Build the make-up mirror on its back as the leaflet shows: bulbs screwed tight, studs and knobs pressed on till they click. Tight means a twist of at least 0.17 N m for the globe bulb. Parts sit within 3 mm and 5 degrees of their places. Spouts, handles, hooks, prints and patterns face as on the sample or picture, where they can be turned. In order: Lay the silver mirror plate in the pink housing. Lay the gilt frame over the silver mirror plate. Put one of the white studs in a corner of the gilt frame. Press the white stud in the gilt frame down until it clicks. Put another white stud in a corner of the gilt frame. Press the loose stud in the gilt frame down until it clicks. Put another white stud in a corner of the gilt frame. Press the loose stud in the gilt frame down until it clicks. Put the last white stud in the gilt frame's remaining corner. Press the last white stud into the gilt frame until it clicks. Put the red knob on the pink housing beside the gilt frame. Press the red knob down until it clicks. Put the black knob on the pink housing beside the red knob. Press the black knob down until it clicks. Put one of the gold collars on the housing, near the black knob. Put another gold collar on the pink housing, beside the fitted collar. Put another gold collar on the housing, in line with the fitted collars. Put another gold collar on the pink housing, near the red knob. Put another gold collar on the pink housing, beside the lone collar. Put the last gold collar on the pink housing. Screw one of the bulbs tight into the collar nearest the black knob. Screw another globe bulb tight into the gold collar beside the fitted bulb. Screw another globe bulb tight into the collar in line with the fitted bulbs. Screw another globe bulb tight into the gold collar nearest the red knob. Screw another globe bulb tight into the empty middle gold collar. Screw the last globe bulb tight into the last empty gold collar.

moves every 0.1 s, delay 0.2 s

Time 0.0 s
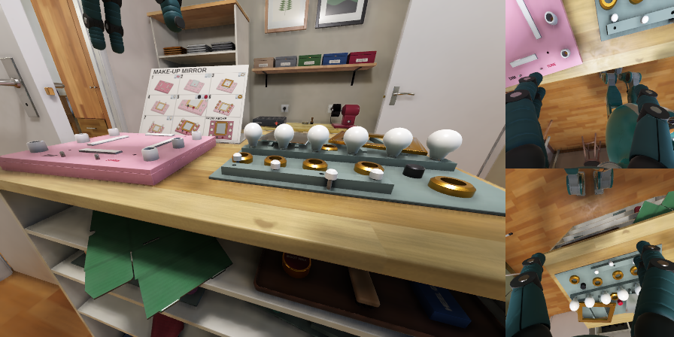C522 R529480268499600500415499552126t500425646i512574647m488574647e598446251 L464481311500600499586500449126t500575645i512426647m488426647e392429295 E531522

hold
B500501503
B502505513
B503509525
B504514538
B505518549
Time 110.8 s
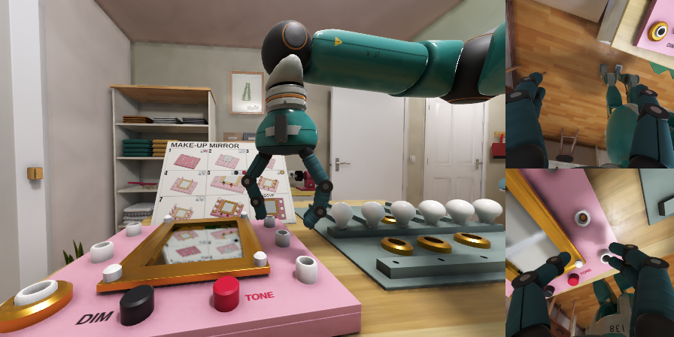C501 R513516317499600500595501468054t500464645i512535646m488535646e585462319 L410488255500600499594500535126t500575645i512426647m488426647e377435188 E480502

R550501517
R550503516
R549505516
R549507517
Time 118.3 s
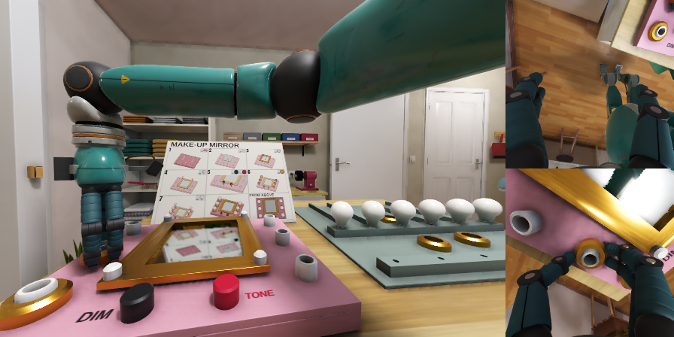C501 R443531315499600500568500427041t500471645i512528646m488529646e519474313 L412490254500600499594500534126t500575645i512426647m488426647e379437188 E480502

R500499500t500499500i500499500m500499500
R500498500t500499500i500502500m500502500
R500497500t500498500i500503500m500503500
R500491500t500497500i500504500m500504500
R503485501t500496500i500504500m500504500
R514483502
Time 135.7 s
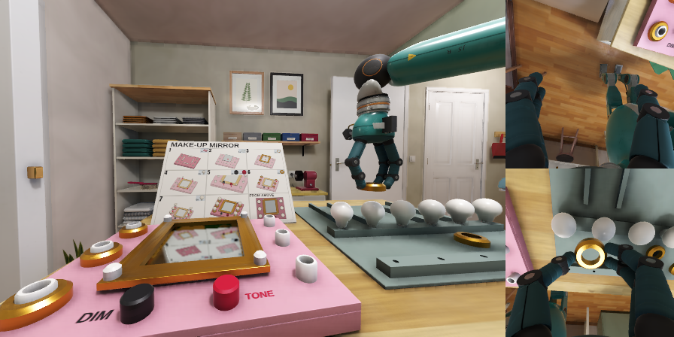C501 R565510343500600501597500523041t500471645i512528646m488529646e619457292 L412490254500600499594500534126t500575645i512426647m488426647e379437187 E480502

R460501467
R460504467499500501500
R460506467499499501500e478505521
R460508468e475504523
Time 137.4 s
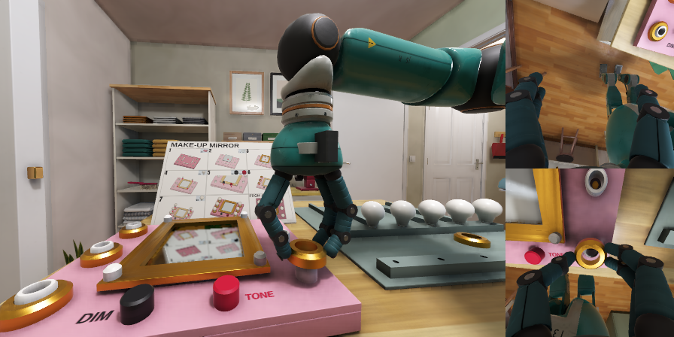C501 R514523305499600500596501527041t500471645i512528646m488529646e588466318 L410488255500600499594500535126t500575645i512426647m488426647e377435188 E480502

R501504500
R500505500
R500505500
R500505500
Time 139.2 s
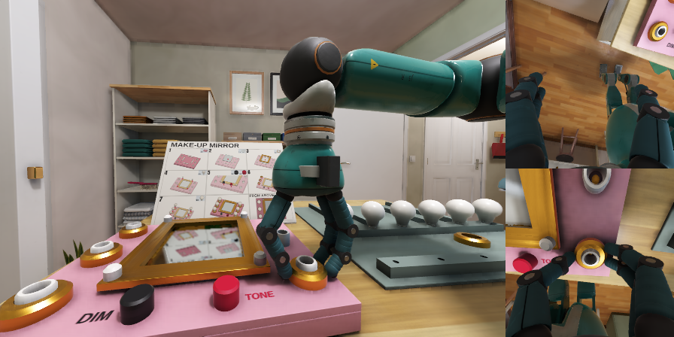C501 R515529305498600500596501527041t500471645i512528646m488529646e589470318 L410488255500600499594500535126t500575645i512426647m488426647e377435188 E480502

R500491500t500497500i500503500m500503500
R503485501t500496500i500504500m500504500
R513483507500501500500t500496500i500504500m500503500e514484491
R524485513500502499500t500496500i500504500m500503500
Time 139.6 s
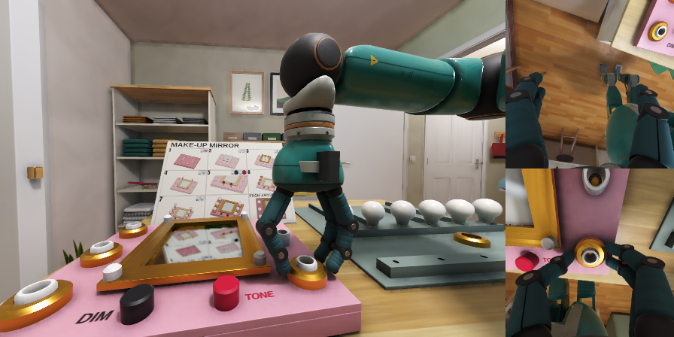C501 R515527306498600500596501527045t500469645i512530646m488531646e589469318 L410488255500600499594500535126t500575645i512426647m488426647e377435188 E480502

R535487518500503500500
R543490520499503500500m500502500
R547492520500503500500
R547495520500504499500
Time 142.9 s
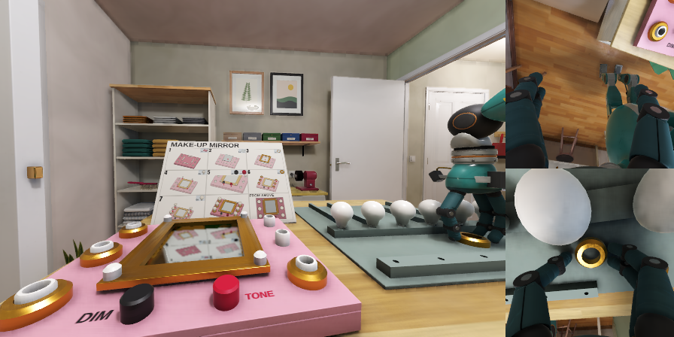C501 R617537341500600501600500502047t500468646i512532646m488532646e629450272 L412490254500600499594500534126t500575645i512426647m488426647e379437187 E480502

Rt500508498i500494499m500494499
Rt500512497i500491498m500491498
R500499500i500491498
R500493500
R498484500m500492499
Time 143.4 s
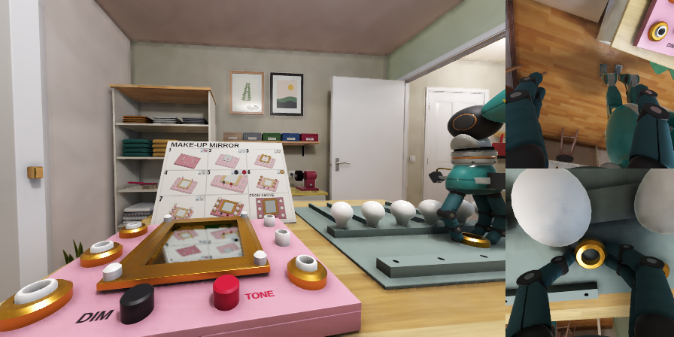C501 R617538341500600501600500502041t500471645i512529646m488529646e629450272 L412490254500600499594500534126t500575645i512426647m488426647e379437187 E480502

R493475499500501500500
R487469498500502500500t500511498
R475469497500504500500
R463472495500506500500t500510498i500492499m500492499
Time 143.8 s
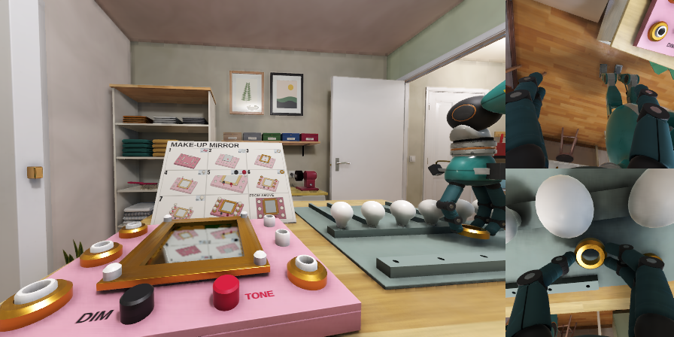C501 R616531340500600501600500501041t500471645i512529646m488528646e629449271 L412490254500600499594500534126t500575645i512426647m488426647e379437187 E480502

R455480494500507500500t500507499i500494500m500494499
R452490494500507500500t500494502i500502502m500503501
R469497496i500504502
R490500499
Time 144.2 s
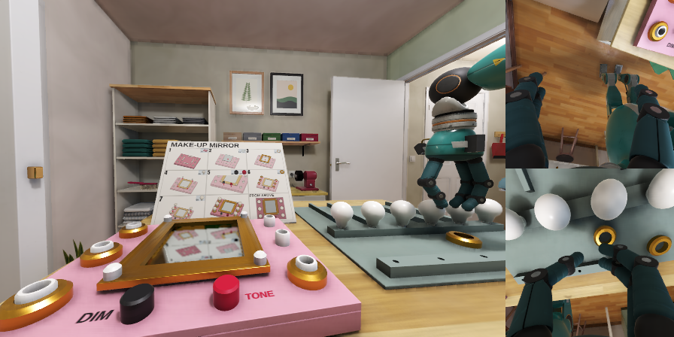C501 R601519338500600501600500493019t500484643i512520645m488519645e629447270 L412490254500600499594500534126t500575645i512426647m488426647e379437187 E480502

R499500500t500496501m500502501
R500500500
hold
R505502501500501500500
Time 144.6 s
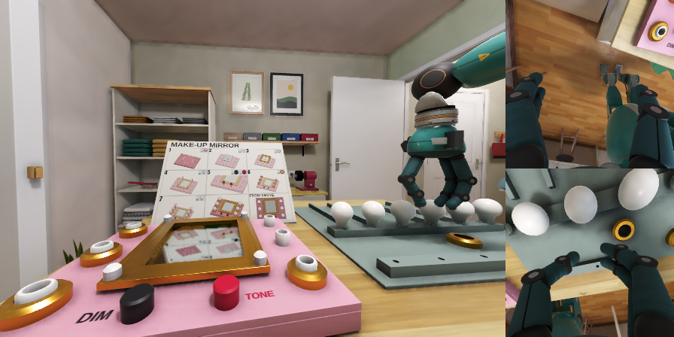C501 R593519337500600501599500490031t500476645i512523647m488524647e629448272 L412490254500600499594500534126t500575645i512426647m488426647e379437187 E480502

R512506501500502500500
R521510502500503500500
R528512503500504500500
R531516504500505500500
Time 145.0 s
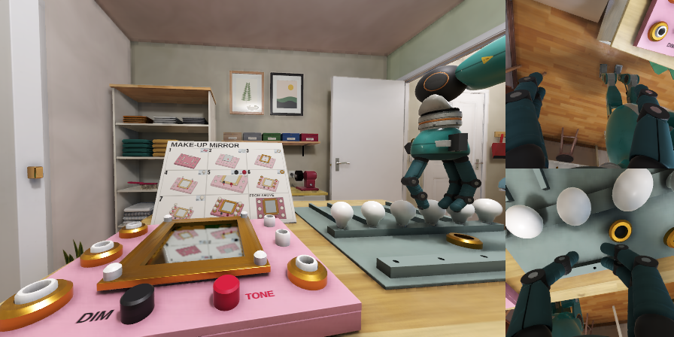C501 R596520338500600501599500488031t500475645i512523647m488524647e629448272 L412490254500600499594500534126t500575645i512426647m488426647e379437187 E480502

R530520503500505500500t500499500i500502500m500501500
R523521502500503500500t500490500i500510500m500510500
R514518501500502500500t500488500i500512500m500512500
R507511501
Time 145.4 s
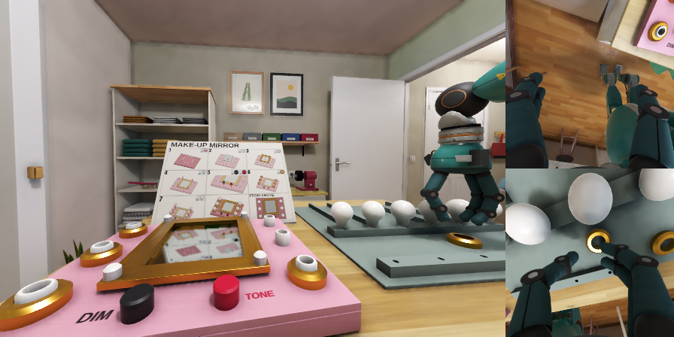C501 R609528339500600501598500481033t500475645i512524647m488524647e629447270 L412490254500600499594500534126t500575645i512426647m488426647e379437187 E480502

hold
hold
hold
R499508500
R498514500501500500500
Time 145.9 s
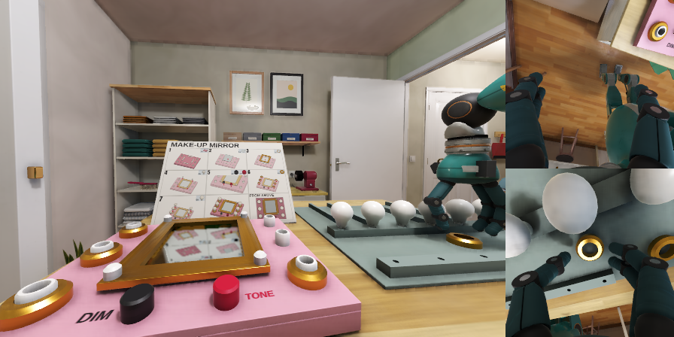C501 R612532339500600501598500480055t500464645i512535647m488535647e629448271 L412490254500600499594500534126t500575645i512426647m488426647e379437187 E480502

R499513500
R500508500t500504500i500496500m500496500
R500506500t500512500i500488500m500488500
Rt500504500i500497500m500497500
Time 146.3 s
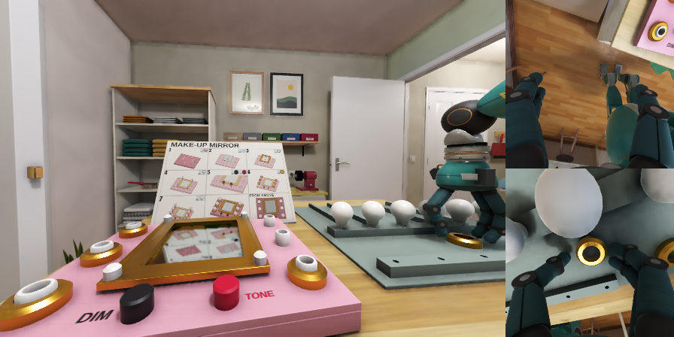C501 R612536340500600502598501480055t500463645i512535647m488536647e629449272 L412490254500600499594500534126t500575645i512426647m488426647e379437187 E480502

R500501500t500502500i500498500m500498500
Rt500503499i500498499m500498499
Rt500508499i500493499m500493499
Rt500512497i500490498m500491498
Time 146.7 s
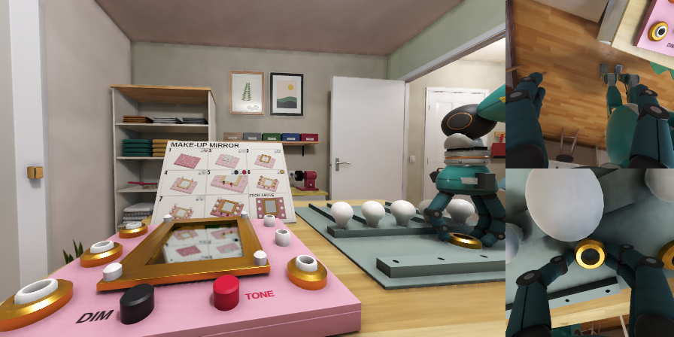C501 R612538340500600502598501480043t500470645i512530647m488529647e629449272 L412490254500600499594500534126t500575645i512426647m488426647e379437187 E480502

R500499500t500512497i500490498m500491498
R500492500m500491498
R498484500
R490477499500501500500
R480473498500502500500
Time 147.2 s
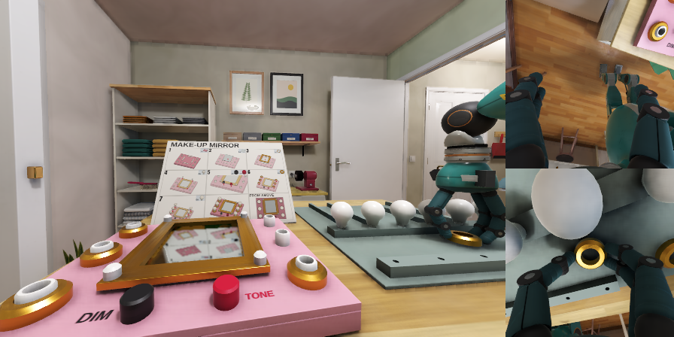C501 R611535340500600502598501480041t500471645i512529647m488528646e629449272 L412490254500600499594500534126t500575645i512426647m488426647e379437187 E480502

R467474496500503499500
R456478494500504500500
R450483493499505500500
R448487493499505500500
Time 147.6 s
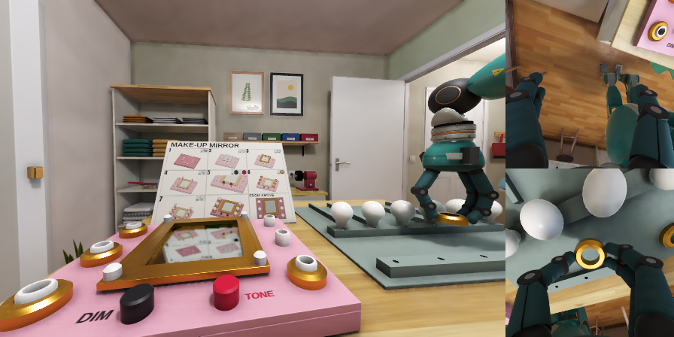C501 R600524338500600502597500476041t500471645i512529647m488528646e629447270 L412490254500600499594500534126t500575645i512426647m488426647e379437187 E480502

R447491494500505500500
R447494494500505500500
R447497493499505501500
R447499493500505501500e484517533
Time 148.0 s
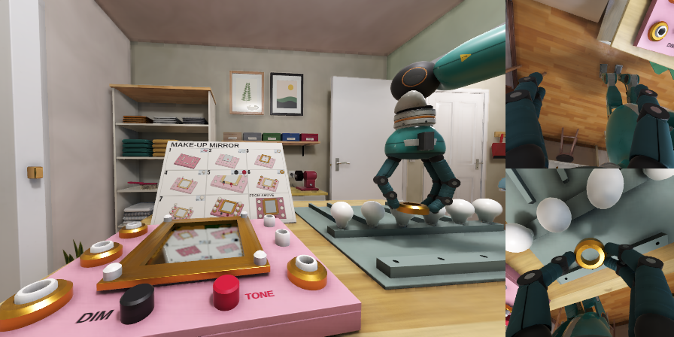C501 R577519335500600502595500469041t500471645i512529647m488528646e627451277 L412490254500600499594500534126t500575645i512426647m488426647e379437187 E480502

R447501493500505500500
R446501493500504500500
R446502493500505501500
R447502493500505501500
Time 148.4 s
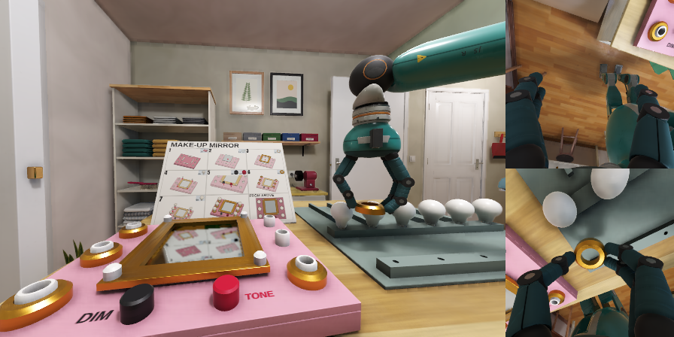C501 R554519332500600501593500462041t500471645i512529647m488528646e620459292 L412490254500600499594500534126t500575645i512426647m488426647e379437187 E480502

R447504493500505501500
R448506493500505500500
R453508494500504500500e458512526
R460509495500504501500e464509519
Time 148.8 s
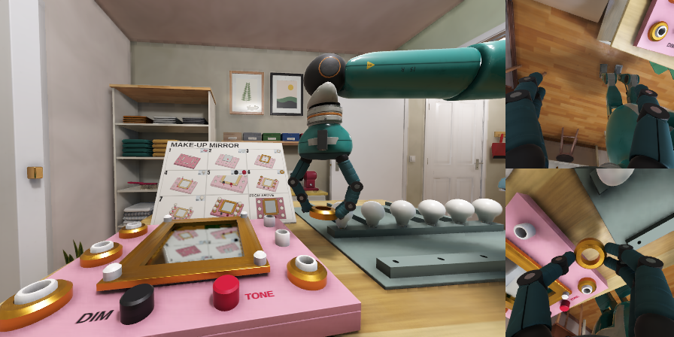C501 R530520329500600501590501456041t500471645i512529647m488528646e605468308 L412490254500600499594500534126t500575645i512426647m488426647e379437187 E480502

R472509497500503501500e475507512
R482509497
R492506499
R498502500
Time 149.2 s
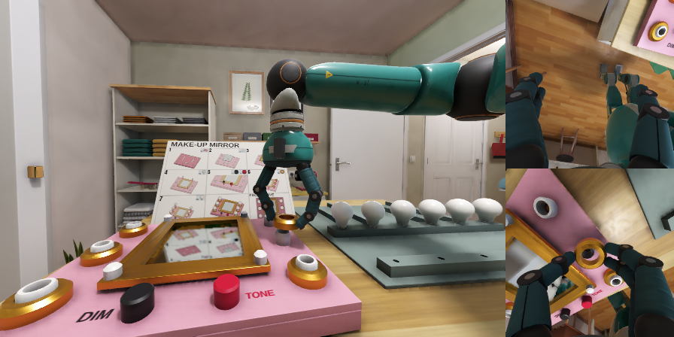C501 R515524327500600501587501451041t500471645i512529647m488528646e590472317 L412490254500600499594500534126t500575645i512426647m488426647e379437188 E480502

hold
hold
R500501500
R501502499
R501503499
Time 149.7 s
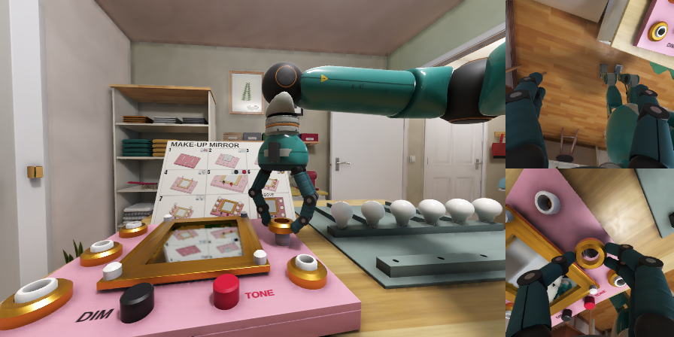C501 R513525327499600501587501451041t500471645i512529647m488528646e588473318 L412490254500600499594500534126t500575645i512426647m488426647e379437188 E480502

R501504500500501500500
R500505500
R500505500
R500505500
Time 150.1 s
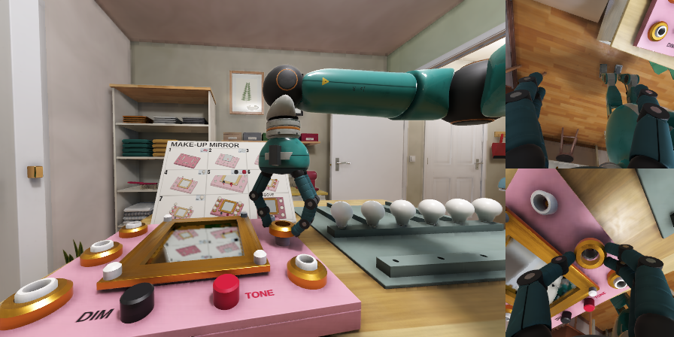C501 R514526327499600501587501450041t500471645i512529647m488528646e588474318 L412490254500600499594500534126t500575645i512426647m488426647e379437188 E480502

R500505500
R500505500
R500505500
R500505500
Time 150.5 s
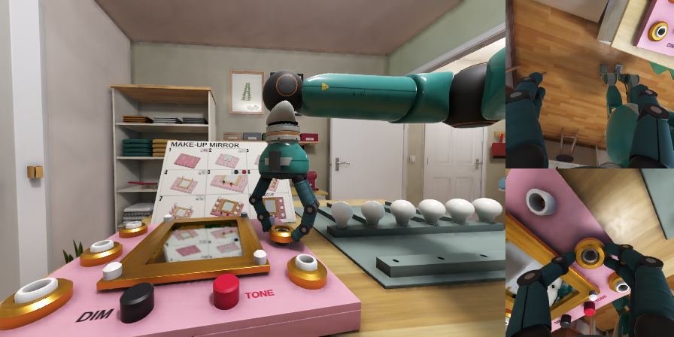C501 R514529327499600501587501451041t500471645i512529647m488528646e588475318 L412490254500600499594500534126t500575645i512426647m488426647e379437188 E480502

R500505500
R500504500
hold
hold
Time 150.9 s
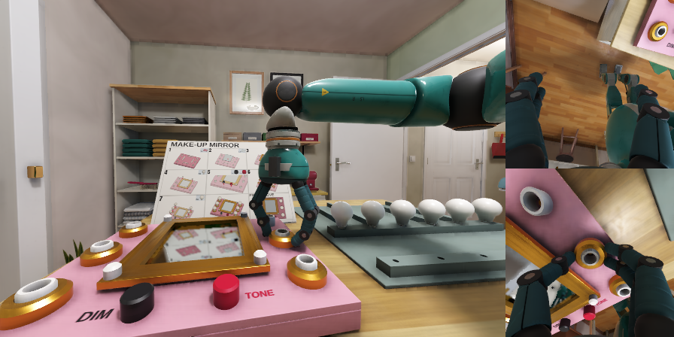C501 R514531327499600501587501451041t500471645i512529647m488528646e588476318 L412490254500600499594500534126t500575645i512426647m488426647e379437188 E480502

hold
R500499500t500506499i500495499m500496499
Rt500500499i500499500m500499500
R500498500t500498500i500502500m500502500
R500497500t500498500i500503500m500503500
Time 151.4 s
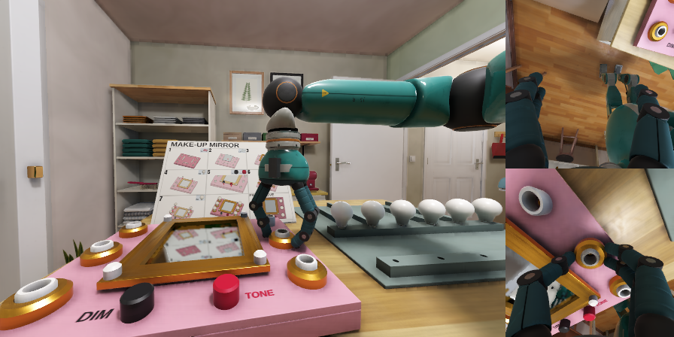C501 R514531327499600501587501451041t500471645i512529647m488528646e588476318 L412490254500600499594500534126t500575645i512426647m488426647e379437188 E480502

R501491500t500497500i500504500m500504500
R503485500t500496500i500504500m500505500
R514483501
R528485501t500497500i500503500m500504500
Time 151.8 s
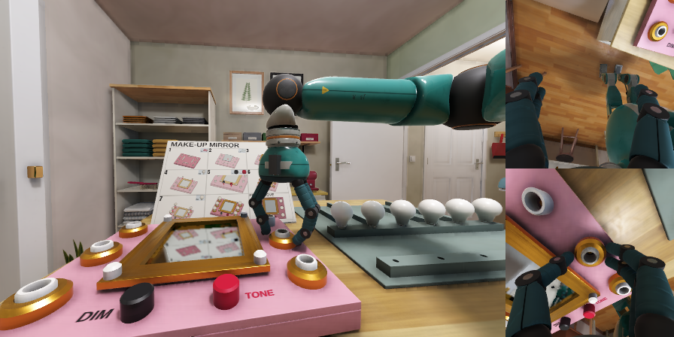C501 R514529327499600501587501450046t500468645i512531647m488531647e589475318 L412490254500600499594500534126t500575645i512426647m488426647e379437188 E480502

R540487501m500502500
R547490501
R551493501
R552495502
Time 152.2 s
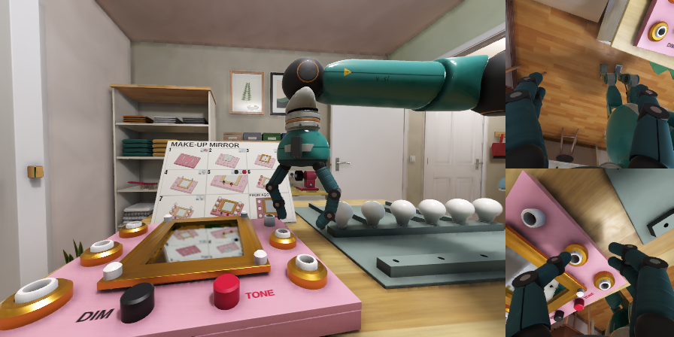C501 R525522327499600501587501451054t500464645i512535647m488535647e599470313 L412490254500600499594500534126t500575645i512426647m488426647e379437188 E480502

R551496502
R551497502
R551499502
R551500502
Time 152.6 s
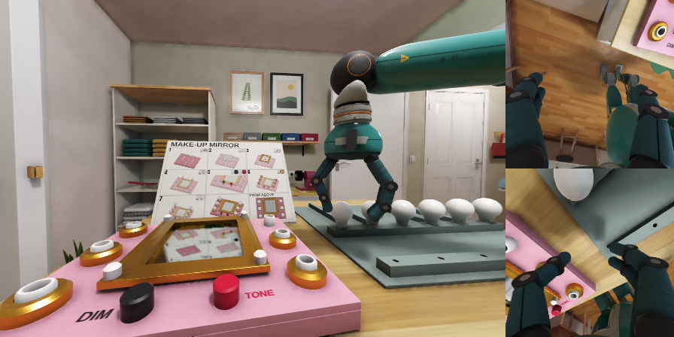C501 R547520328499600501587502451055t500464645i512535647m488535647e616463297 L412490254501600499594500534126t500575645i512426647m488426647e379438188 E480502

R551500501
R551499501
R551500502
R551500502e506485471
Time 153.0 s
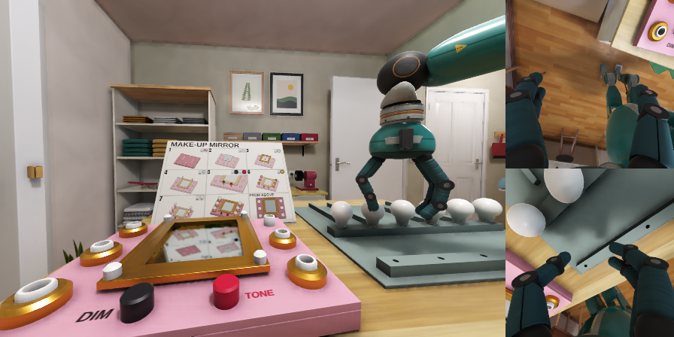C501 R570519328499600501587501451055t500464645i512535647m488535647e626452279 L412490254500600499594500534126t500575645i512426647m488426647e379438188 E480502

R551500502
R552500502500501499500
R552502502
R551502502
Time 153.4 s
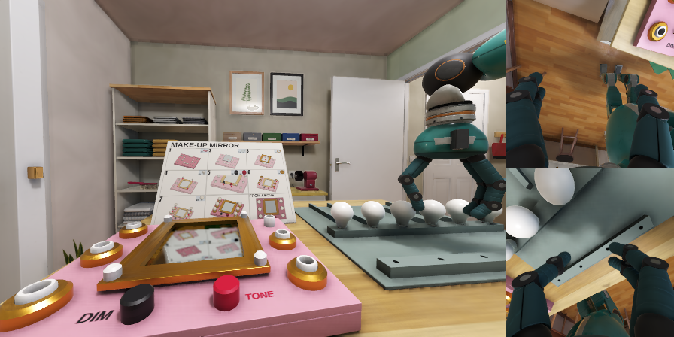C501 R593519329499600501587502451055t500464645i512535647m488535647e629444265 L412490254500600499594500534126t500575645i512426647m488426647e379437187 E480502

R550504502500500500500
R551506502
R550509502
R549512502
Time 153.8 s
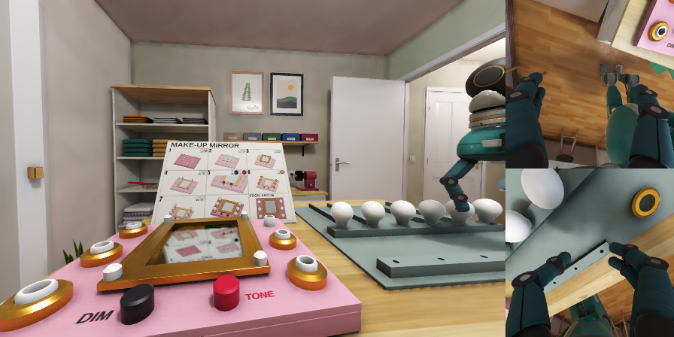C501 R613518332500600501587501450055t500464645i512535647m488535647e627438261 L410488254500600499594500535126t500575645i512426647m488426647e377435188 E480502

R543516502
R535517501e503509506
R522517501
R512515500
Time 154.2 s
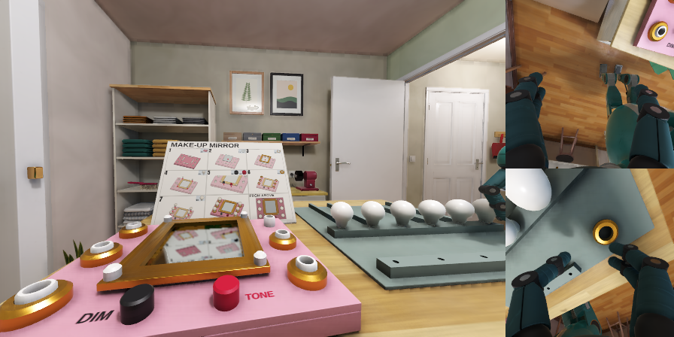C501 R634523333500600501587501450055t500464645i512535647m488535647e628439262 L410488255500600499594500535126t500575645i512426647m488426647e377435188 E480502

R505509500
hold
hold
R499507500
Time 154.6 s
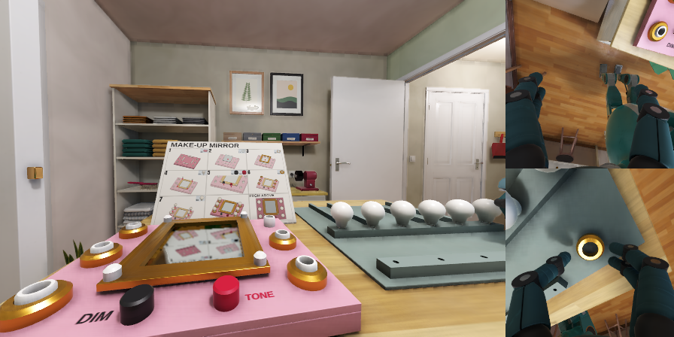C501 R641529333500600501587501450055t500464645i512535647m488535647e628442264 L410488255500600499594500535126t500575645i512426647m488426647e377435188 E480502

R499514500
R499514500
R500509500t500504500i500496500m500496500
R500505500t500512500i500488500m500489500
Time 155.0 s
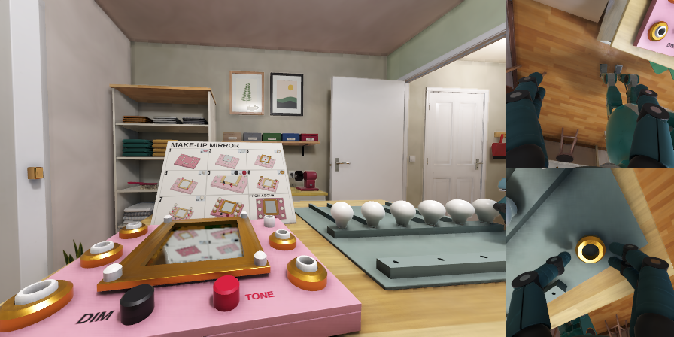C501 R641532333500600501587500450055t500464645i512535647m488535647e628443265 L410488255500600499594500535126t500575645i512426647m488426647e377435188 E480502

R500503500t500503500i500497500m500497500
Rt500502500i500498500m500498500
Rt500503499i500498499m500498499
Rt500508499i500493499m500494499
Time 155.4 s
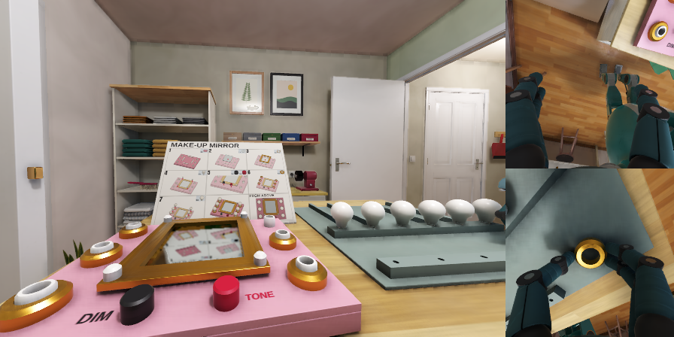C501 R641535333500600501587500450043t500470646i512530647m488529647e628444266 L410488254500600499594500535126t500575645i512426647m488426647e377435188 E480502

Rt500512497i500491498m500491498
R500499500i500490498
R500493500t500511497
R499484500m500492498
R493476501
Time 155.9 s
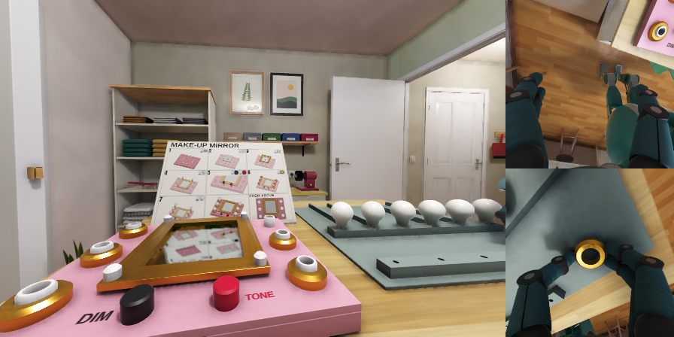C501 R641535333500600501587500450041t500471645i512529646m488528646e628444266 L410488255500600499594500535126t500575645i512426647m488426647e377435188 E480502

R485471502
R474470504
R463472505
R456477506
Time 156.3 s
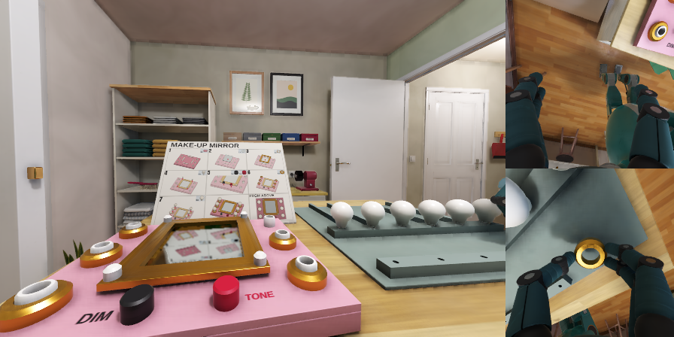C501 R637525333500600501587501450041t500471645i512529646m488528646e628441263 L410488255500600499594500535126t500575645i512426647m488426647e377435188 E480502

R453482506500499500500e500503504
R451487507
R451491507
R450495507
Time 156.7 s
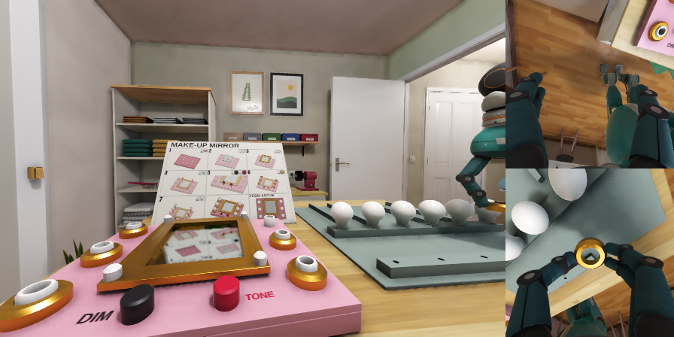C501 R619515336500600501587500451041t500471645i512529646m488528646e628440263 L410488254500600499594500535126t500575645i512426647m488426647e377435188 E480502

R449497507499499500500
R450498507
R450500507
R449500507
